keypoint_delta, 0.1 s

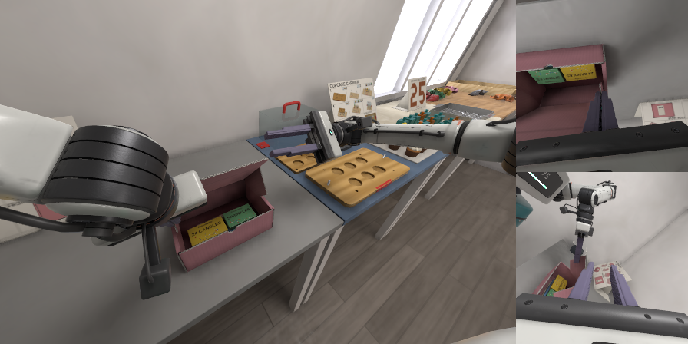R 35 187 361, -93 -5 -38, -26 -64 72, 35. L -180 294 230, -28 82 49, -84 3 -54, 2. Base. Camera 439, 0 60 80, 100 0 0

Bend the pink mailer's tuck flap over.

R490515485521515475509511466 L500501500504499503497499498 B500500500
